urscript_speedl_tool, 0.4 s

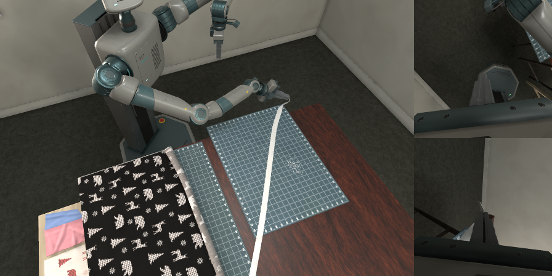R 429 1149 1045, 85 50 15, 49 -87 9, 2. L 41 944 1165, 0 100 0, -9 0 -100, 0. Camera 1177, -2 83 56, 100 2 0

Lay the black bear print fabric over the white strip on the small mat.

speedl(in_tool([0.000, 0.000, 0.000, 0.00, 0.00, 0.00]), a=5) # right
rq_move(184) # right
speedl(in_tool([0.000, 0.000, 0.000, 0.00, 0.00, 0.00]), a=5) # left
rq_move(254) # left
